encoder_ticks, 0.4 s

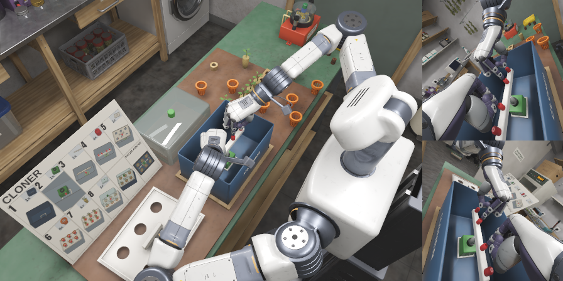R joints 109 57 -106 135 75 -34 30, 418 -56 146, 12 22 -97, 48 84 26, 0, tips 21 44 80, 17 48 125, 6 44 75, -10 40 66, -23 38 59. L joints 68 48 -60 135 68 -61 25, 417 29 146, 13 -23 -97, -49 83 -26, 0, tips 21 -44 80, 17 -47 124, 6 -43 75, -10 -40 66, -22 -38 60. Torso joints 643. Base. Camera 105 510 1022, 33 -46 -82, -82 -58 -1
3292,2695,842,3589,2898,1657,2385,0,21,44,80,17,48,125,6,44,75,-10,40,66,-23,38,59,2821,2593,1362,3584,2820,1351,2333,0,21,-44,80,17,-47,124,6,-43,75,-10,-40,66,-22,-38,60,643,0,0,2048

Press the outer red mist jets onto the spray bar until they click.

3308,2692,855,3586,2929,1646,2375,0,22,44,80,17,48,124,6,43,75,-10,40,67,-23,38,59,2839,2586,1372,3581,2839,1338,2338,0,21,-44,80,17,-48,125,6,-43,75,-10,-40,66,-22,-38,60,644,0,0,2048
